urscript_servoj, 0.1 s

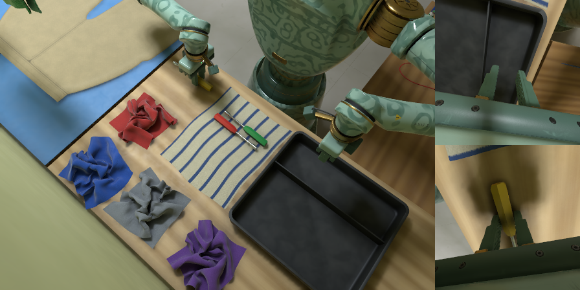R joints 85 45 -88 129 107 -108 28, 395 -153 16, 1 1 -100, 100 1 1, 23. L joints 116 71 -94 127 136 -115 4, 415 308 150, -1 1 -100, -100 1 1, 30. Torso joints 215. Base. Camera 856 304 933, -32 -26 -91, -65 76 1
servoj([1.4878, 0.7772, -1.5373, 2.2499, 1.8639, -1.8830, 0.4879]) # right
rq_move(203) # right
servoj([2.0194, 1.2475, -1.6372, 2.2198, 2.3721, -2.0153, 0.0676]) # left
rq_move(186) # left
set_torso([0.215])
set_base([0.000, 0.000, 0.0000])

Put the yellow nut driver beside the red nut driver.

servoj([1.4946, 0.7778, -1.5257, 2.2553, 1.8846, -1.8978, 0.4972]) # right
rq_move(239) # right
servoj([2.0212, 1.2479, -1.6368, 2.2203, 2.3741, -2.0167, 0.0685]) # left
set_base([0.000, 0.000, 0.0002])
